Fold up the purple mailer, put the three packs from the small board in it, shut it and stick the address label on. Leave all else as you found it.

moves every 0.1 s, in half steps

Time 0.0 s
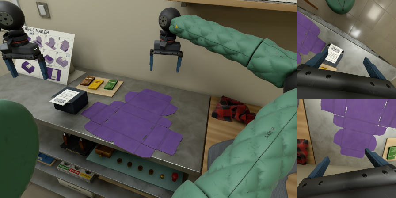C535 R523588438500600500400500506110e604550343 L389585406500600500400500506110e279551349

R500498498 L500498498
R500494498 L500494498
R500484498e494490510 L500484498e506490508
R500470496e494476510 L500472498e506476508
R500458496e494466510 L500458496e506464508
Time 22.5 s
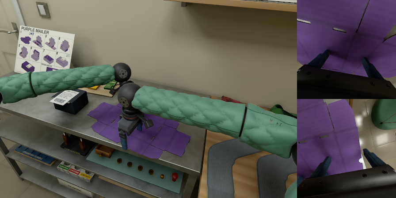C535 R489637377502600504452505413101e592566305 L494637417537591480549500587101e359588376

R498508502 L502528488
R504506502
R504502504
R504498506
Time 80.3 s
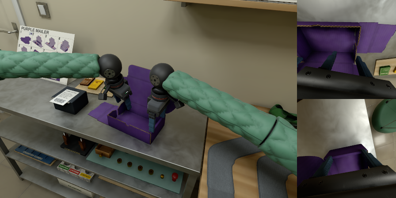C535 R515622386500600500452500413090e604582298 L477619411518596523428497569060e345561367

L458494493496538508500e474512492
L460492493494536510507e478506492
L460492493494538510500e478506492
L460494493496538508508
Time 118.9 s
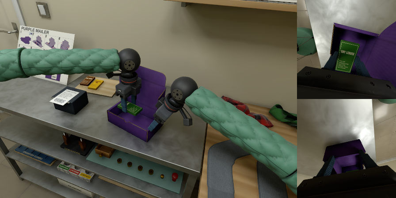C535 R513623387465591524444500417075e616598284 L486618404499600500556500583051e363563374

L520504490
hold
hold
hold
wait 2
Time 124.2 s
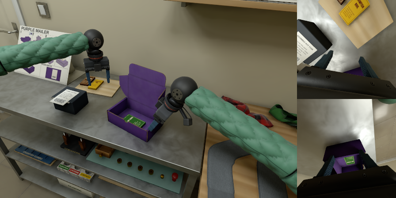C535 R513623387465591524444500417075e617599284 L442613449500600499594500533081e345569369

L469496573502532500500
L469496573502534500500
L473498563502530500500
L475498556502524500500
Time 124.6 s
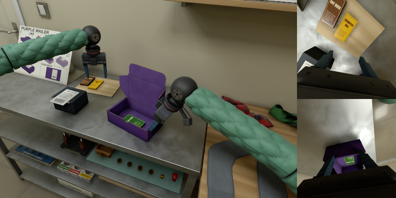C535 R513623387465591524444500417075e617599284 L436613465501600499600499510081e350570371

L481496546502520500500
L483496540502520502500
L483498534502518502500
L485498530500516500500
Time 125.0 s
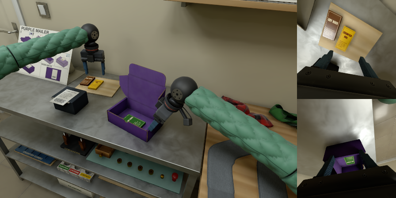C535 R513623387465591524444500417075e617598284 L432613474500600500600500496081e355571373

L488498526500516500500
L490500522502516500500e532502511
L490502516502516500500
L492502512500516500500
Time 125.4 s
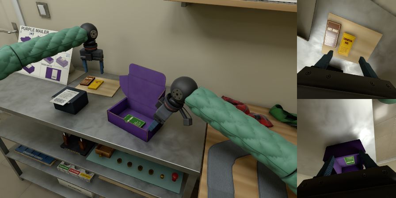C535 R513623387465591524444500417075e617598284 L429614479500600500599500484081e358571374

L496506508500514500500
L500506506500512500500
L500502502
hold
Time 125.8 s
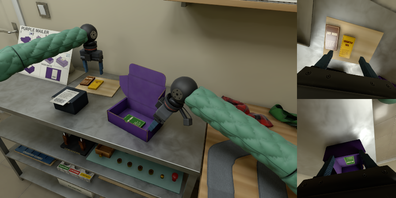C535 R513623387465591524444500417075e617598284 L428616481500600499597499476081e359572375

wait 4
L502496496
hold
L502496496
hold
L502496498
L502498498502502500496
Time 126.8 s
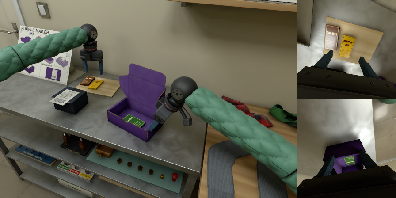C535 R513623387465591524444500417075e617598284 L429615480500600499597499476081e359572374

L502510498
L502526498500502500490
L504544500
L504554500500502502493
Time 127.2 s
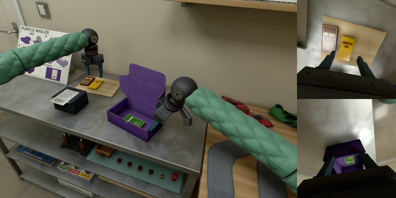C535 R513623387465591524444500417075e617598284 L429623481500600500597500475060e359575375

L504552500502502502500e518526508
L504544498502502500500e514524506
L502530498e516518506
L500518498
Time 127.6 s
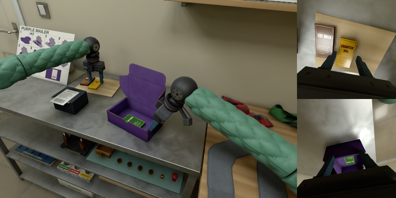C535 R513623387465591524444500417075e617598284 L429631481500600500596500473060e358578375

L500508498
L500508498
L500510498
L502508498
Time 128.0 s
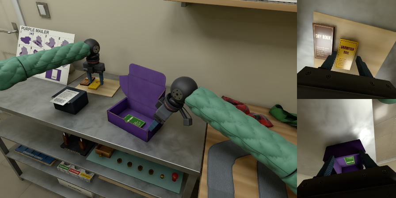C535 R513623387465591524444500417075e617598284 L429634481500600500596500473060e358579375

L502508498
L502508498
hold
L500500498
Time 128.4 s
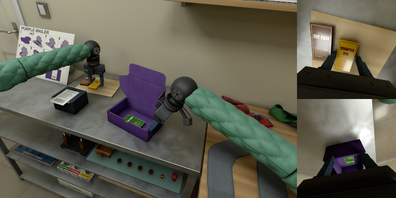C535 R513623387465591524444500417075e617598284 L429635481500600500596500473060e358580375

L500498498500500500488
hold
hold
hold
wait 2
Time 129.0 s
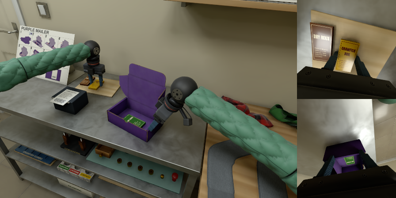C535 R513623387465591524444500417075e617598284 L429636481500600500596500474051e358580375

L502482496
L502464494
L504446486500494500500
L510438474500488500500
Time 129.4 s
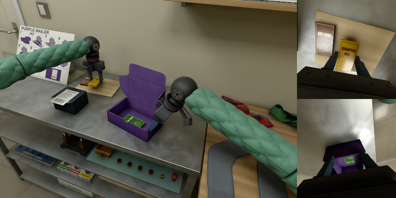C535 R513623387465591524444500417075e617598284 L430628479500600500597500476051e357578375

L523442448500480500500e492476494
L535454423500476500500e478478490
L542464405500474500500e470486487
L544472401500472500500e474490490
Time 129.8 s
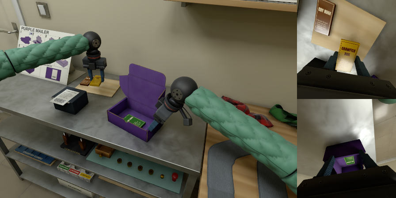C535 R513623387465591524444500417075e617598284 L437620463500600501600500493051e350573372

L544478405498472500500e482494492
L540482415498474500500e492494496
L533486433498478500500
L525486450498482500500
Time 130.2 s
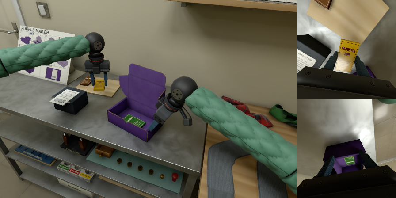C535 R513623387465591524444500417075e617599284 L444616448500600501599500511051e345570369

L521488460498484500500
L519488462500482500500
L519488462500482500500
L519488464500482500500
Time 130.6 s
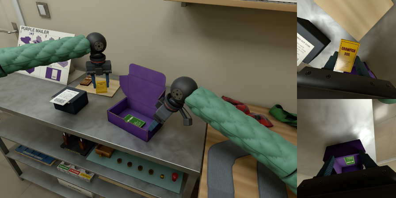C535 R513623387465591524444500417075e617599284 L447614440500600501597500523051e343569369

L517488468498482500500
L517490470498482500500
L515490472500482500500e508494502
L515492472500482500500e508494502
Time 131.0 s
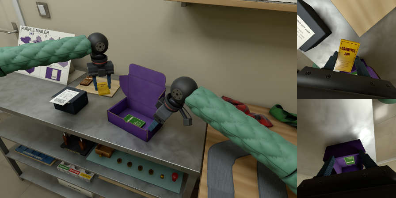C535 R513623387465591524444500417075e617599284 L450613435500600501593500536051e343568368

L515490470500480500500e508494502
L517494468500476500500
L519496462500470500500
L521502460500466500500
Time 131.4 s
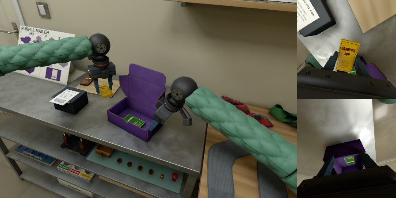C535 R513623387465591524444500417075e617598284 L454612428500600501585500553051e343567368

L525504458500466500500
L527506459500464500500
L527508459498466500500e516498506
L527508463498468500500e518496506
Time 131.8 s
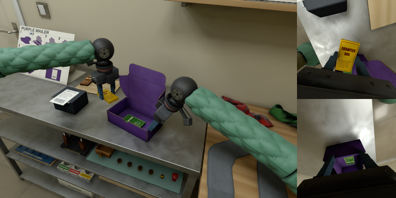C535 R513623387465591524444500417075e617598284 L459614419500600500569500573051e343566368

L527506469500470500500e522498508
L526502475500474500500e522500508
L530500477500484500500
L538500477500492500500
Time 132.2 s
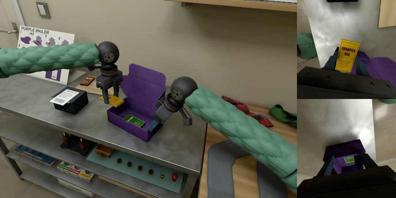C535 R513623387465591524444500417075e617599284 L465616414500600500557500582051e346565369

L557502469
L575504459e562496521
L587508456e574496523
L587510460e574498521
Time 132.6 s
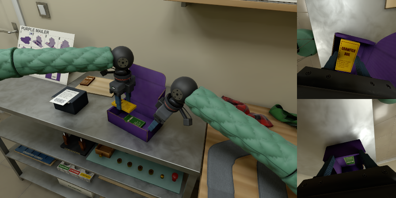C535 R513623387465591524444500417075e617598284 L480617407499600500556500583051e357563372

L567512471
L544508481
L520504490
L506500496500500498500
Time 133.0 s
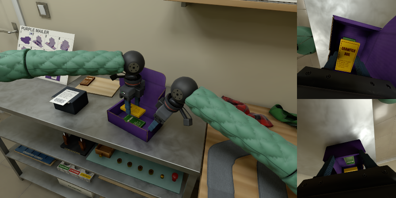C535 R513623387465591524444500417075e616599284 L488619403499600500556500583051e365563374

hold
hold
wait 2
L498498500
L496498500
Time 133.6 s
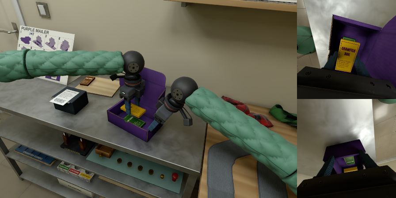C535 R513623386465591524444500417075e617599284 L488619403500600500556500583051e365564374

hold
hold
hold
L500510500
L502524500
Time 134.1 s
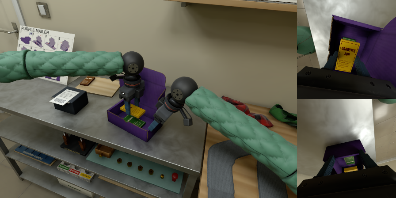C535 R513623386465591524444500417075e617599284 L488621403500600500556500583051e365564374

L502540500
L502546500e514524508
L500546500e508520506
L500538500e510520506
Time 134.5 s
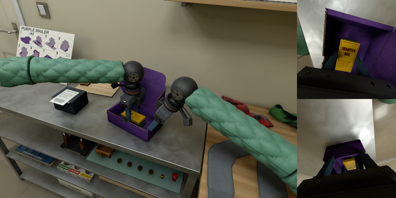C535 R513623387465591524444500417075e617599284 L488630404500600500556500583051e365568375

L500524500
L500514498
L500510498
L500510498500500500517
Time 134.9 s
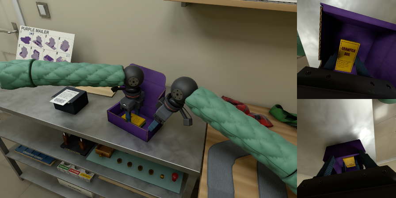C535 R513623387465591524444500417075e617599284 L489634404500600500556500583051e365570376

hold
hold
hold
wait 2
L498482498
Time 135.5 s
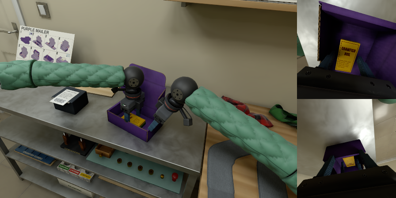C535 R513623387465591524444500417075e617599284 L489634404500600500556500583068e366570376

L498462498
L500434498
L496422500e508470496
L480428506
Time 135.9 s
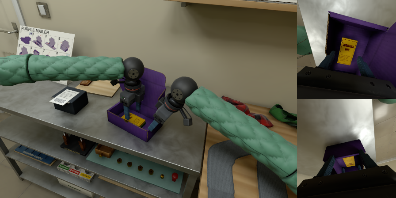C535 R513623387465591524444500417075e617598284 L488623404500600500556500583068e365566375

L458448513
L429468529
L411480538e440504483
L409492542
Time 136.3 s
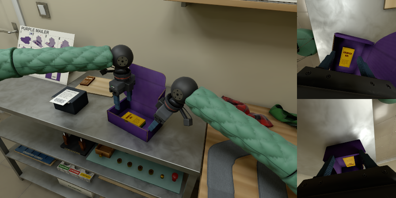C535 R513623387465591524444500417075e617598284 L476616409500600500556500583068e355564371

L419494540
L443496531500504502500
L464496523500508502503
L474496519502512500500
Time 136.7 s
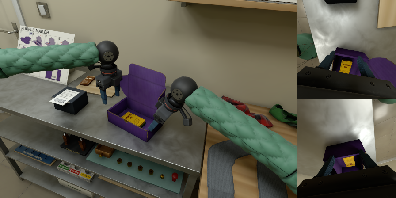C535 R513623387465591524444500417075e617599284 L463615417500600500558500581068e346566369

L478496520502514500500e498504500
L476496522500516500500e498504500
L474496525500518500500e498504500
L471494531500518500500
